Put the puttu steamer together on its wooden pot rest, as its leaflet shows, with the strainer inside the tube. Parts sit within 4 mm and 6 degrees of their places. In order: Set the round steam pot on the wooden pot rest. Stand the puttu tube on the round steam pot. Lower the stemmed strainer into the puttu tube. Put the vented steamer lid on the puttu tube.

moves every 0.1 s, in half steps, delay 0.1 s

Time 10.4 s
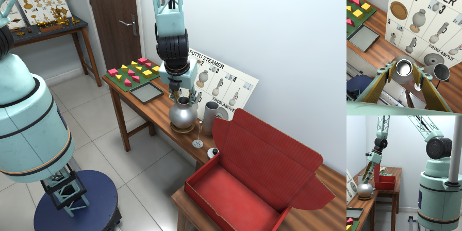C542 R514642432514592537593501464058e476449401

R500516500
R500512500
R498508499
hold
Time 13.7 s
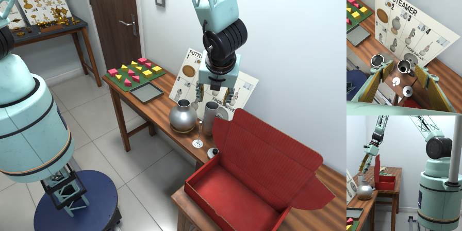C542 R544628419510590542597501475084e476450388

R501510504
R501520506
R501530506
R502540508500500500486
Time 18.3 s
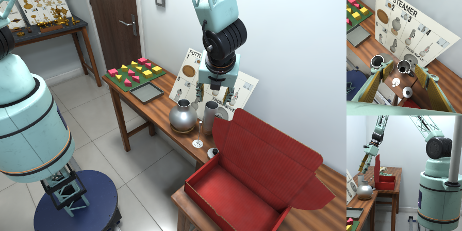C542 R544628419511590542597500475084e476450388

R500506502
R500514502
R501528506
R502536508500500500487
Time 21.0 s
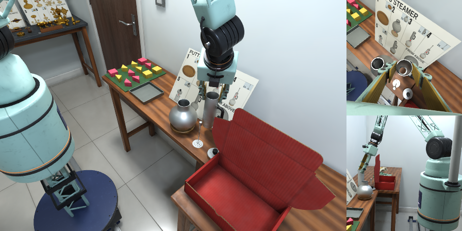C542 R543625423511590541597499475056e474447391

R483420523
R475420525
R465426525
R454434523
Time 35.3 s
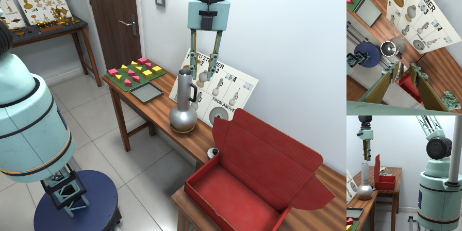C542 R530599415499600492598499482040e449427411

R546588450480498501500
R538596460480498501500
R529600468482498500500
R526604473482498500500
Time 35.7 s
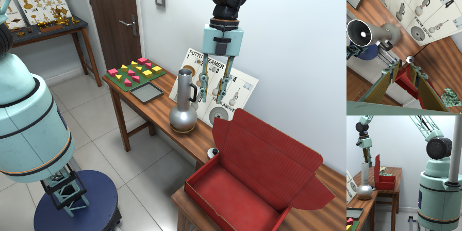C542 R539618405495598480599501483040e468441412

R521608476482496500500
R518608479482496500500
R514608480483496498500
R515606478483496498500
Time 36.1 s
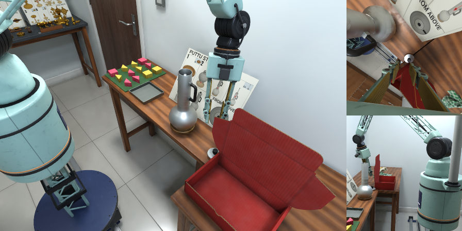C542 R544641400492595469599503484040e484460416

R515594468485496497500
R518580463485496497500
R514552466
R509532477495498495500
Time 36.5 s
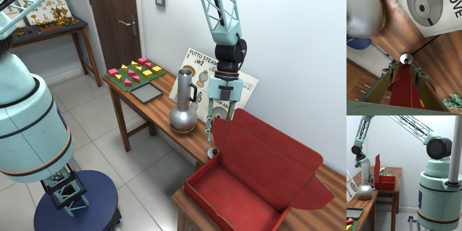C542 R548660392492591459599502486040e498480418

R503512489
hold
R500500502498498499500
hold
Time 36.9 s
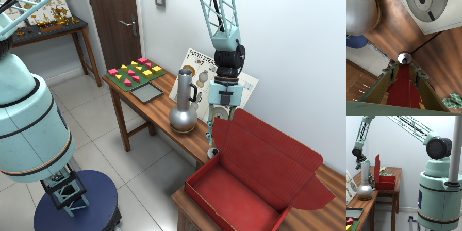C542 R548662390494591458599500486040e498481418

hold
R500506498
R499512496
R499524494
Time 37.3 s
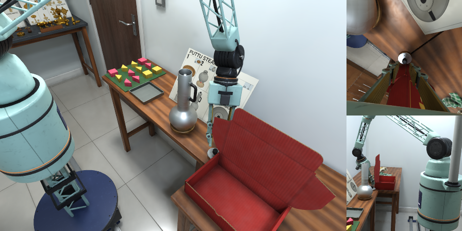C542 R548663390494590457599500487040e499481418

R498530492500500500494
R498536492
R499534494
R499526496
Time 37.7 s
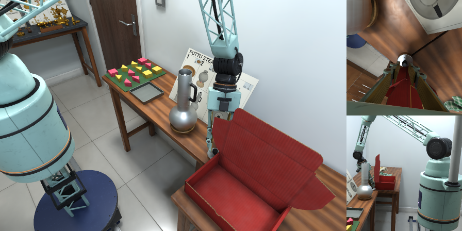C542 R548669389494590457599501487034e501486417

R501514498
R500506498
hold
R500500500
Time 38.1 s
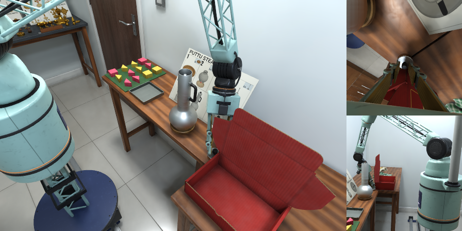C542 R548672388494590457599500487034e503489417

R500500500500500500478
hold
R500500500
hold
hold
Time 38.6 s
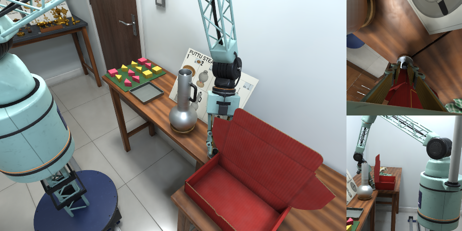C542 R548672388494590457599500487021e503489417

hold
hold
hold
R500488500
R499478502
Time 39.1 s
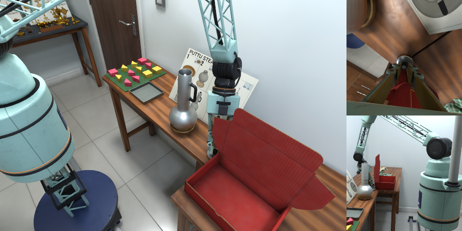C542 R548672388494590457599500487020e503489417

R497468511
R495462520500502500500
R493450531
R493436541500504500500
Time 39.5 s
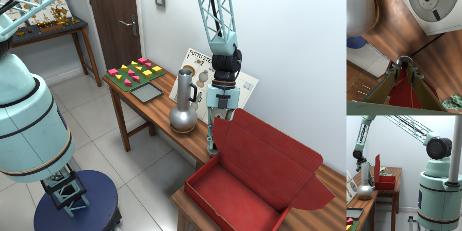C542 R547665391495590458599499486020e500484418

R493422549
R496410550498502500500
R497406548498502499500
R499404546498500499500
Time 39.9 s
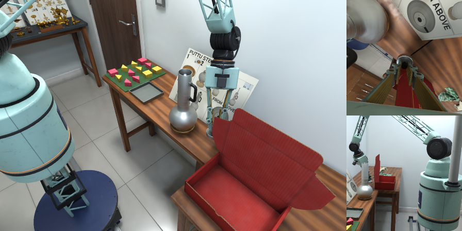C542 R546647401496590457599497485020e491471424

R500402541498500499500
R499400537496500499500
R494398536495500497500
R490398535497498497500
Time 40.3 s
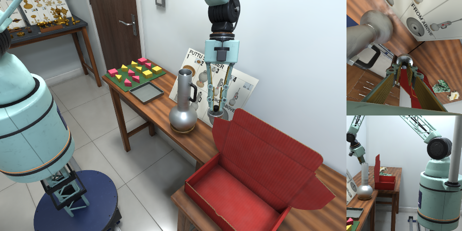C542 R545626410499590456599494486020e479457429

R485398532498498499500
R481402531498498499500
R471406534
R459408537
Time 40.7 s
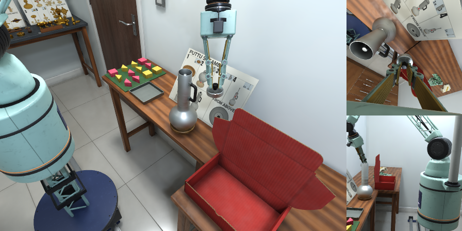C542 R541605417503589455599490489020e465443431

R448416539
R436430542499502506500
R423450545503502512500
R417472547503502514500
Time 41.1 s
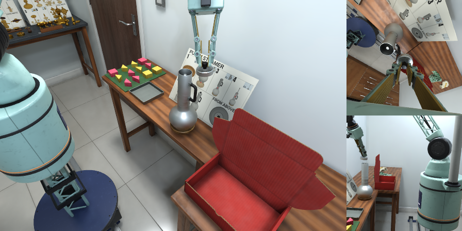C542 R529588426503589455599491489020e450431433

R425500541503504514500
R442524533505506513500
R469532518505504511500
R489528505
